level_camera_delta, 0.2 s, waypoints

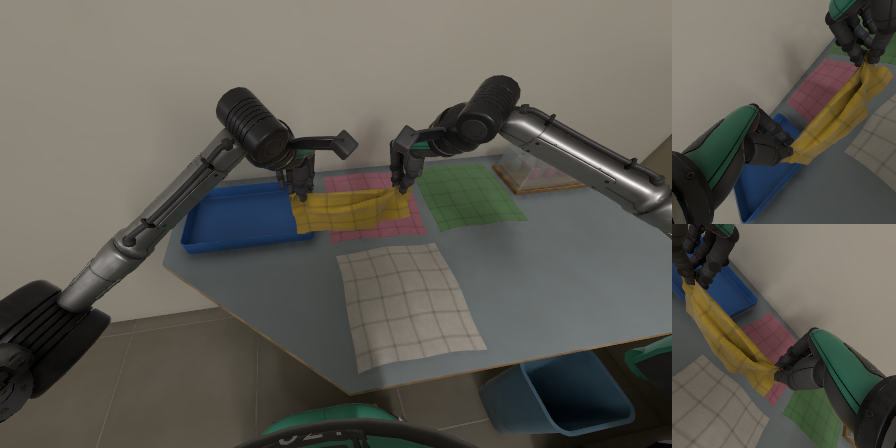R 131 355 408, 1 100 -1, -42 1 91, 1, tips 14 37 126, 20 53 126, 4 53 127, -13 48 122, -28 49 109. L -57 353 379, 1 100 0, -17 0 -99, 0, tips 14 -40 125, 22 -51 126, 4 -51 126, -12 -47 122, -28 -49 110. Base. Head -9 46. Camera 539, 1 76 65, 100 -1 0

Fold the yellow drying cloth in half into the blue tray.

R422501507501504500499t502524491i499486495m501492496r500500500l500500500 L422500506502504500500t503480492i498512495m501505497r500500500l500500500 B500500500 E499500
